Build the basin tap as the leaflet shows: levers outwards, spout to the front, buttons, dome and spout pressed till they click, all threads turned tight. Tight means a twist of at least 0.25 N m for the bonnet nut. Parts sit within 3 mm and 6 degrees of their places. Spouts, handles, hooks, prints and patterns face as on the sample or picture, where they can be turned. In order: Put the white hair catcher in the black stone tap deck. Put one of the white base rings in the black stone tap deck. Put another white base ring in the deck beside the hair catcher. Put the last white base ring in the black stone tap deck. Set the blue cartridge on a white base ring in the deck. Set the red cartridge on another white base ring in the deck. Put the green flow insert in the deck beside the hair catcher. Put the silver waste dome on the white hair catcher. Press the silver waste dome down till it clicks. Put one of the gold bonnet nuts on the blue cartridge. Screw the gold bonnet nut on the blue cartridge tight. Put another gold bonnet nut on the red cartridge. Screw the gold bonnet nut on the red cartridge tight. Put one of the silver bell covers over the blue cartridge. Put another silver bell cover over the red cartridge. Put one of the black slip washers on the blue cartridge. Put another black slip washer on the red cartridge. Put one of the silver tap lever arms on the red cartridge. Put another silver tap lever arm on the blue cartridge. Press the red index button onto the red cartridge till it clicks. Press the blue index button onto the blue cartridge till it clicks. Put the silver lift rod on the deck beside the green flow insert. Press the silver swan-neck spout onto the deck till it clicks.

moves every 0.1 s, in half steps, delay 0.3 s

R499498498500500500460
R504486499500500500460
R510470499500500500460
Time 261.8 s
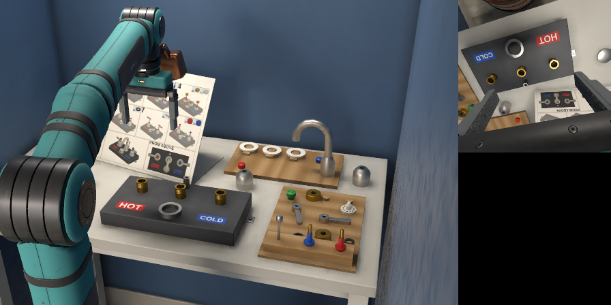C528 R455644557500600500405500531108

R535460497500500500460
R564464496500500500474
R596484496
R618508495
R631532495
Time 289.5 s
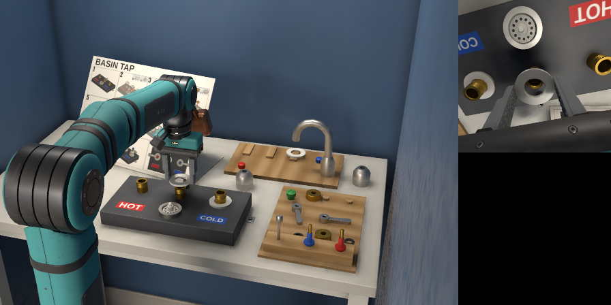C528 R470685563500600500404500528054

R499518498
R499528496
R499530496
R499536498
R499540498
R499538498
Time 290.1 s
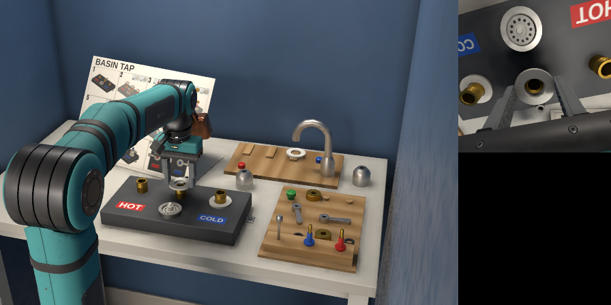C528 R470689562500600500404500528054

R499532498
hold
hold
hold
hold
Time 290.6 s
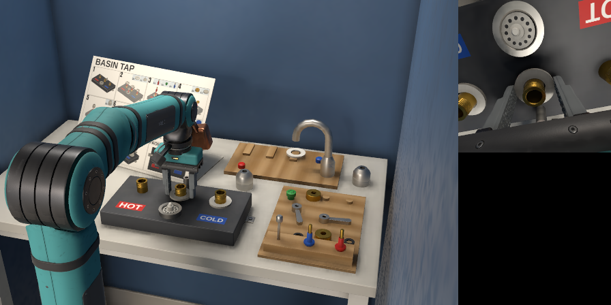C528 R470696562500600500404500528054

hold
hold
R501500498
hold
hold
R501500498500500500511
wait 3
R499488498
R499470498
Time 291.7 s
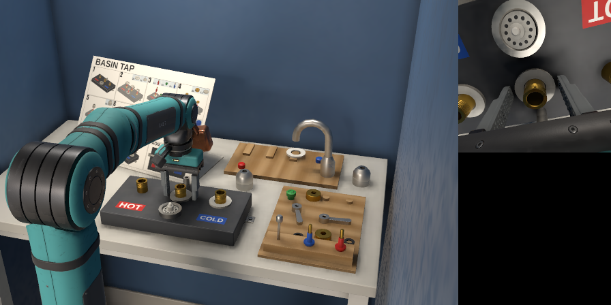C528 R471697562500600500404500528065

R502444501500502500500
R506422505500504500500
R521416521500510500500
R541422546500518500500
R560434574500526500507
R573448594500532500500
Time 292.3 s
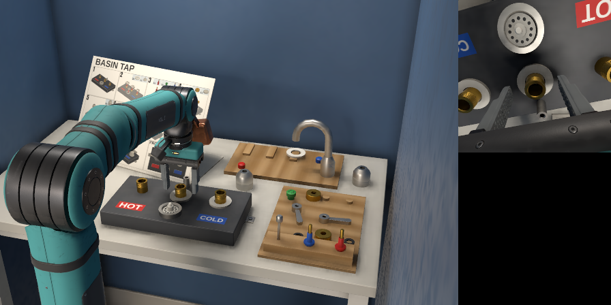C528 R471687563500600500404500529065

R581458602500536500500
R588464604500540500500
R592468602500544500500
R596472600502546499500
R599474596502548499500
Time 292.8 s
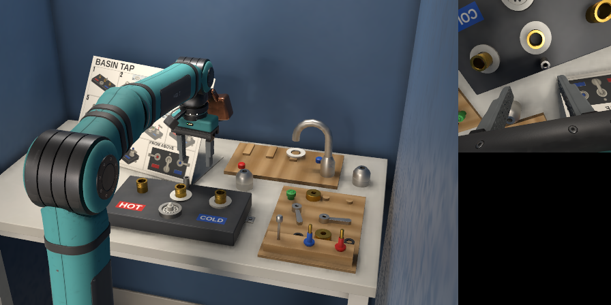C528 R483677578500600500411500546065

R603474593500550497500
R604474587499550498500
R606474584499550499500
R609474580500550500500
R611474575501550498500
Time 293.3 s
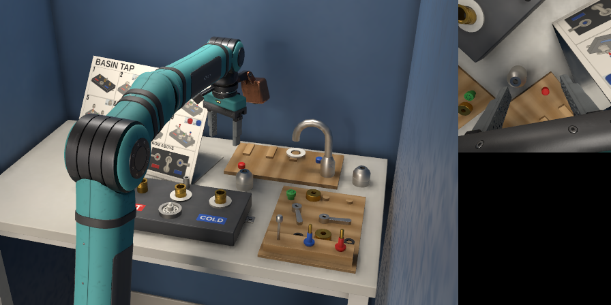C528 R502672598500600500430500572072

R616478572501550498500
R617482569501550498500
R619492566500548500500
R620508561500546500500
R611528552500544500500
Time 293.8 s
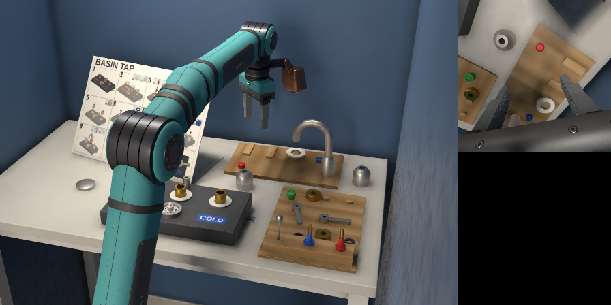C528 R524667613500600500459500591072

R593550546501540498500
R570574535500536498500
R547596525500534498500
R527610515500532500500
R512610507500528500500
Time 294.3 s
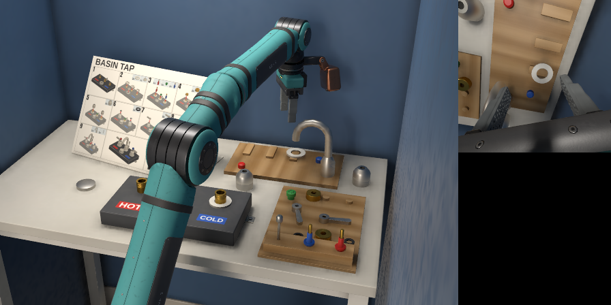C528 R546671625500600500488500599072

R502596502500522500500
R498574500500516498500
R498550498
hold
R498510498
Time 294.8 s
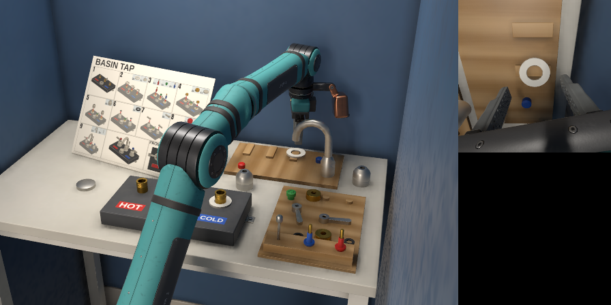C528 R551692628500600500507500600072

hold
hold
hold
hold
hold
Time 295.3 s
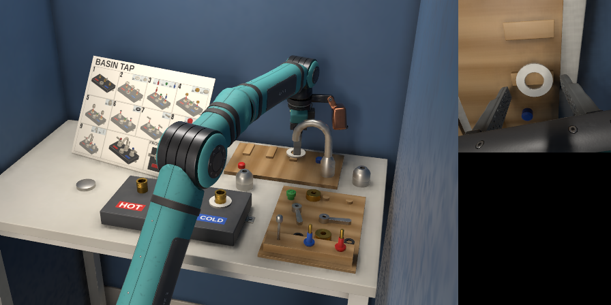C528 R551697628500600499510500599072

hold
R496496498
hold
hold
R498506498
R498516500
R498524500
R496524500
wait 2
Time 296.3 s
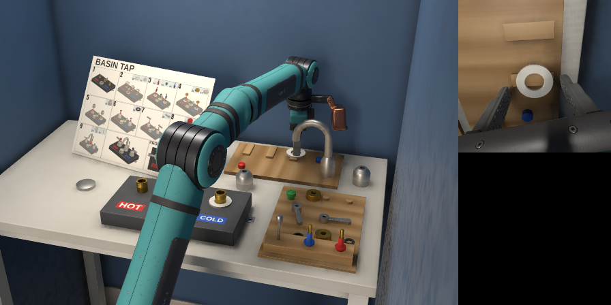C528 R551698628500600500510500599072

hold
R498498498
R498498498502500500477
hold
hold
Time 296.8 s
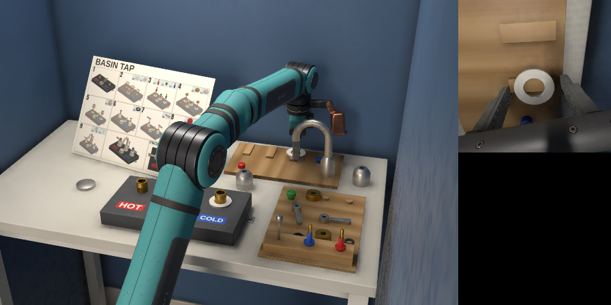C528 R550701628500600500510500599072

hold
hold
R498496498500500500492
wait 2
R498476498
R498452498500496500500
R496416496500490500500
R489390493500482500500
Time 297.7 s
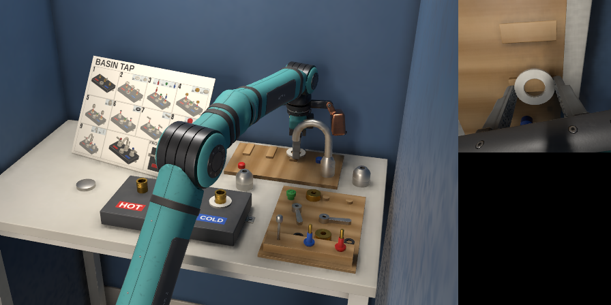C528 R550701628500600500510500599054

R473378484500478500500
R454380475500474500500
R431394464500470500500
R414410454500468500500
R396430443500466500500
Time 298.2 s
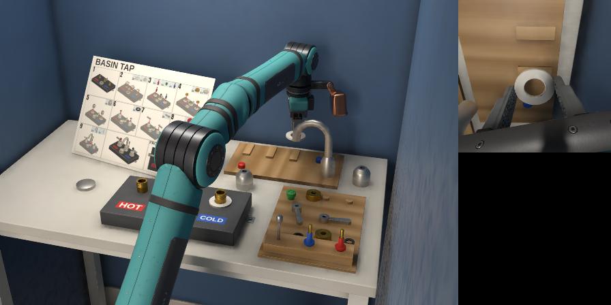C528 R548682626500600500500500600054

R385446435500464500500
R378460431500460500500
R373470430500458500500
R371478429500458500500
R371480429500456500500
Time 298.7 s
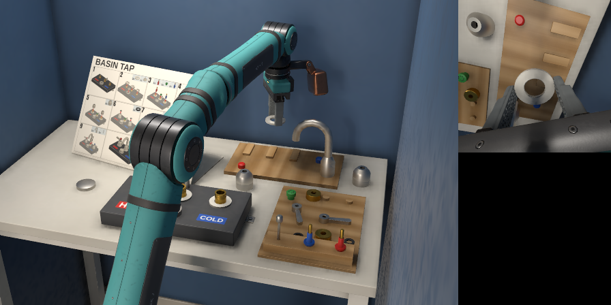C528 R526668614500600500473500596054

R371482427500456500500
R372482429499456502500
R373482428499456502500
R372482429499456502500
R372482428500456500500
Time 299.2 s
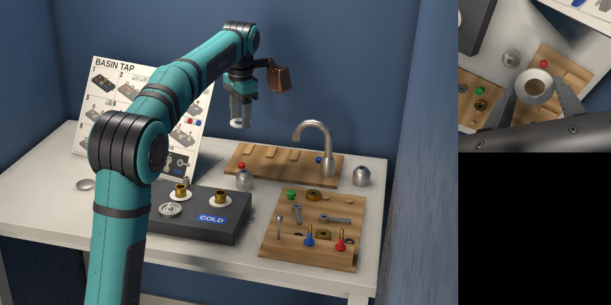C528 R504665602501600500449500586054

R372482426502456501500
R372482428502456501500
R372484427501458501500
R374490428499460501500
R376498428498462501500
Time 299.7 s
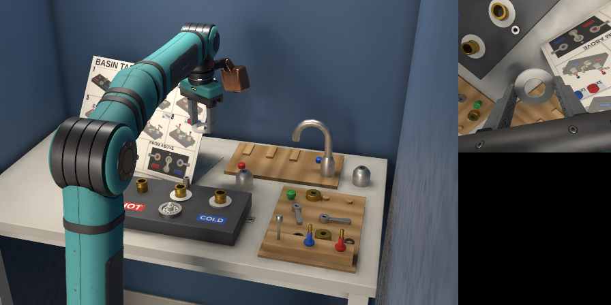C528 R476662587500600501424500564054

R382516432498464501500
R391534437501466502500
R409560448501470502500
R427580458501472502500
R453592473501476502500
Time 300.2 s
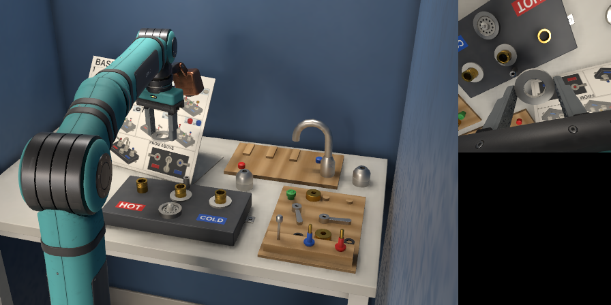C528 R455663575500600500411500545054

R472594484500480500500
R488580490500486500500
R496564493500490500500
R499538496
hold
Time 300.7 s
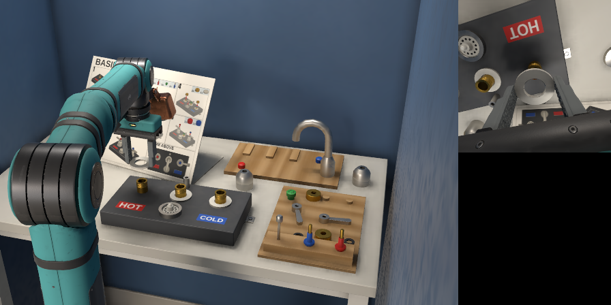C528 R445680570500600500405500530054

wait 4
R501498498
R503500497
hold
hold
hold
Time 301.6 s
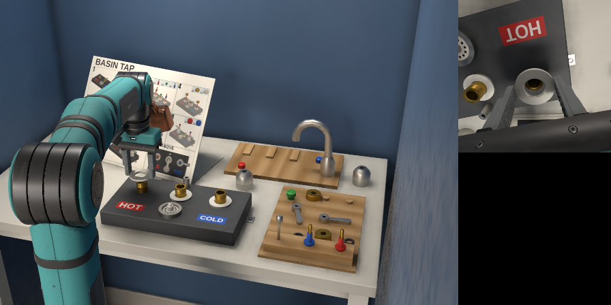C528 R445685569500600500404500528054

hold
R500508500
R500518500
R500526500
R501530498
R501534498
